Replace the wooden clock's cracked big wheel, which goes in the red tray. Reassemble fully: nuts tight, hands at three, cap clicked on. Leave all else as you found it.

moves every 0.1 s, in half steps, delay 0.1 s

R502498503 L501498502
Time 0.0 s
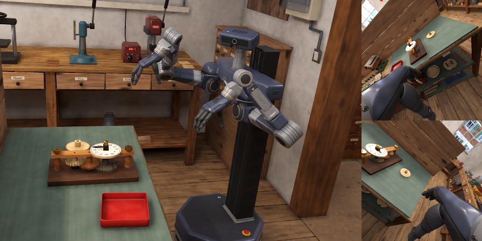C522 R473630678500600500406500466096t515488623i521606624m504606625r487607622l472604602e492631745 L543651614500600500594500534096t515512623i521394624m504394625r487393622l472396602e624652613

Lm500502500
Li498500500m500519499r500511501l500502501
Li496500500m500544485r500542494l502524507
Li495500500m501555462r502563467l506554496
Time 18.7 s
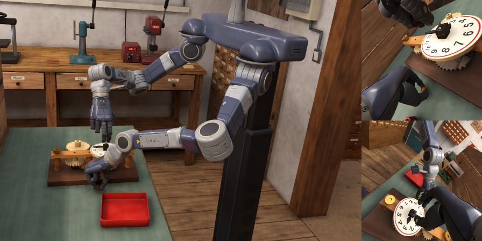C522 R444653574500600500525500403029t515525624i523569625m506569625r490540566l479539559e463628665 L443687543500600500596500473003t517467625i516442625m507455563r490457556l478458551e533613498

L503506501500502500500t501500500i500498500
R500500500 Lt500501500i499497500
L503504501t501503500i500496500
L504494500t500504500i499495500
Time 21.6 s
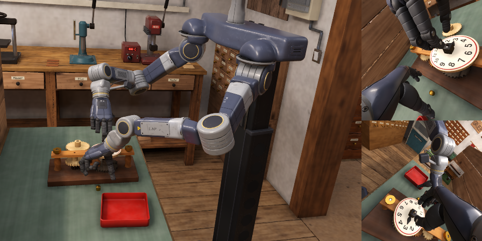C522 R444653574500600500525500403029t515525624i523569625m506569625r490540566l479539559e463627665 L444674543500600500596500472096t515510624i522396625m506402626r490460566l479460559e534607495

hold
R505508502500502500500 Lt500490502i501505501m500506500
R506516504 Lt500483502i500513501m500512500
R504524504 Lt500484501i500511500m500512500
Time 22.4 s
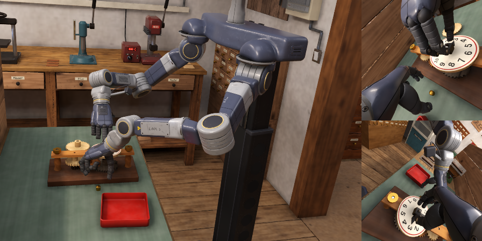C522 R445660575500600500524500403021t515529624i523565625m506565625r490540566l479539559e467631666 L444674543500600500596500472062t515490625i523412626m506414625r490460566l479460559e534607495

Rt500504500i500495500m500495500 Lt500490500i500511500m500512500
R503500501t500499500i500495500m500495500 Lt500491500i500512500m500512500
Rt500504499i500498499m500499499 Lt500492500i500512500m500505500
Rt501510497i500498498m500498498r500500498l500500499 Lt500496500i500506500m500505500
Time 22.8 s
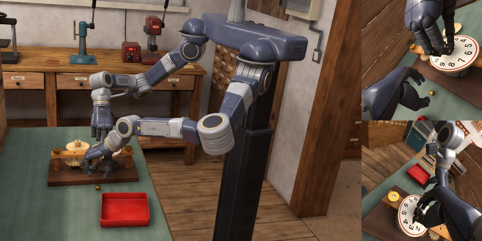C522 R445661575500600500524500403017t515529625i524560626m506561626r490540566l479539559e467631666 L444674543500600500596500472034t515477625i523427626m506429626r490460566l479460559e534607495

Rt501514496i499497498m500497498r500500497l500500497 Lt500499499m500502499
Ri499496498m500496498l501500497 Lt500495498i500503499m500505499r500500499
Rt501511497i499494499m500495498r500500497 Lt500499500i500502500m500502500r500499500
Rr500500497l501501498 Lt500497500i500503500m500501500
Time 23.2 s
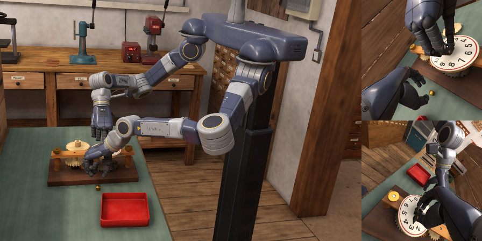C522 R445661575500600500524500403015t515532624i524561625m506562625r491540563l479539557e467631666 L444674543500600500596500472024t515472624i523433625m506433625r490460566l479460559e534607495

Rl500500498 Lt501494499i500503499m500502499r500499498l500500498
Rr500500497l500500498 Lt500501500i501500500m501500500r500501500l500501501
R503496501i499495498l500500498 Li500499500r500501501
R503484501r499501497l500501498 Lm500499501
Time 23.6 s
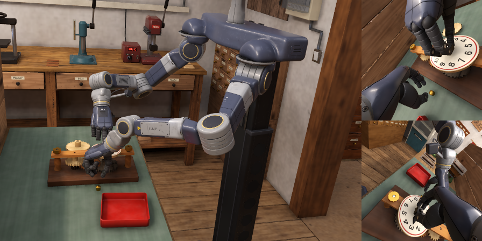C522 R445661575500600500524500403015t515532624i524561626m506561625r491540560l479539554e467631666 L444674543500600500596500472020t515470624i524435625m506434625r490460565l479461559e534607495

R503470501 L503496501t500504500i500497500m500497500
R503458501 L503486501t500503500
R503456510500506500500r500501499l500501499 L503470501m500498500
R505472554500534500500e523510546 L502446508
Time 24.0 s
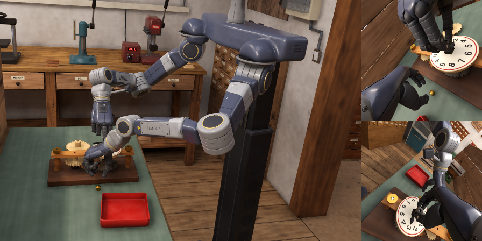C522 R445654575500600500524500403015t515532624i523561625m506562625r490541557l479540552e465629666 L444673543500600500596500472028t515474624i524432625m507431625r490460566l479461560e534606494

R508490597500562500500 L503426519500498500500e487462493
R512498608500568500500r500501499l500501499 L503426541498486501500e474462502
R511502597500564500500 L505438563498472501500
R507514586500560500500 L504464579499460498500
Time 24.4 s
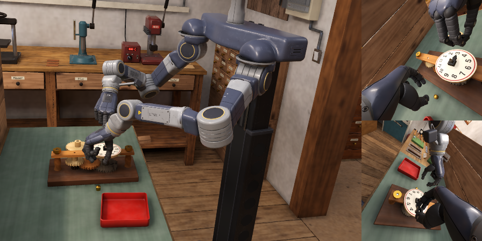C522 R447652594500600500482500402015t515532624i523561625m506561625r490542556l478542551e482639681 L444658549500600500598500479029t515475624i524431625m506431625r490460566l479461560e529599494

R506528578502558499500 L502482584500454500500
R507542572502548499500 L502494584501456502500e429510560
R507552568502538499500 L503498577500462500500
R506554557503530501500e608532470 L505498558500472500500
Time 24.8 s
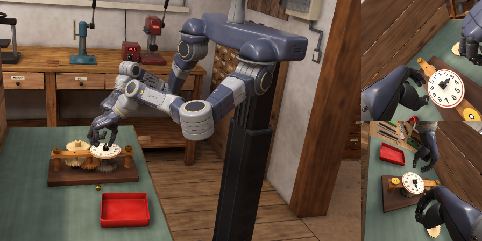C522 R447659610500600499445500416015t515532624i523561625m506561625r490542556l478542551e509649680 L444655567500600500599500511029t515475624i524431625m506431625r490460566l479461560e515601507

R506552544503526501500e574506505 L503498537500482500500
R505552536503524501500e531466576 L502500521500488500500
R503562537501524502500e496426630 L502500513500492500500
R506576539500524500500e480410629
